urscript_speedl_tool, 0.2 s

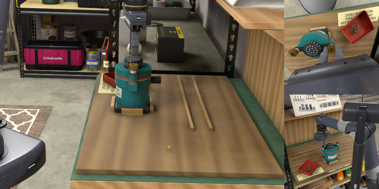R -12 355 1316, -1 100 -1, -17 0 99, 25. Camera 525, 1 35 94, 100 -3 0

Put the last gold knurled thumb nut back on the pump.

speedl(in_tool([0.000, 0.000, 0.000, 0.00, -0.01, 2.06]), a=5)
rq_move(211)
